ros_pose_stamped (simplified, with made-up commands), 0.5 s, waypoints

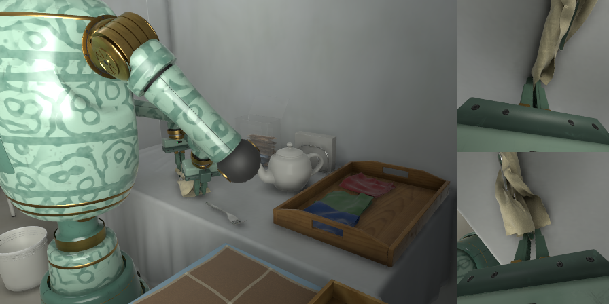R 364 -69 20, 16 35 -92, 90 -44 -1, 11. L 462 146 17, -2 -5 -100, -92 40 -1, 4. Base. Camera -332 -884 495, 68 66 -31, 69 -72 -5
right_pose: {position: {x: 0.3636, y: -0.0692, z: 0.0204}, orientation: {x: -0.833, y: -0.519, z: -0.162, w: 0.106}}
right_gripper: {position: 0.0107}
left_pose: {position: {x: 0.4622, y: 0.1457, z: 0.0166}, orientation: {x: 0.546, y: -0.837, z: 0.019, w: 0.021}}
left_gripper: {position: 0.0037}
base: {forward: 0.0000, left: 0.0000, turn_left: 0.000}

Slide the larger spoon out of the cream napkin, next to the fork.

right_pose: {position: {x: 0.3574, y: -0.0819, z: 0.0211}, orientation: {x: -0.832, y: -0.520, z: -0.163, w: 0.105}}
right_gripper: {position: 0.0091}
left_pose: {position: {x: 0.4627, y: 0.1464, z: 0.0168}, orientation: {x: 0.547, y: -0.837, z: 0.018, w: 0.021}}
left_gripper: {position: 0.0044}
base: {forward: 0.0000, left: -0.0006, turn_left: 0.000}
